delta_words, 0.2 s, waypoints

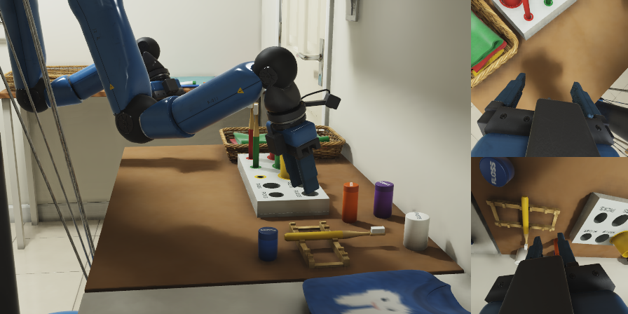R 127 341 1036, 27 95 14, -45 0 89, 33. L -152 341 1517, 40 82 -41, -71 0 -70, 94. Base. Camera 447, 0 27 96, 100 0 0

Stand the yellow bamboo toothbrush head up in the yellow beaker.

R right 6 down 7 near 17 tipnear 3 cw 5 tipleft 6 L right 0 B500500500
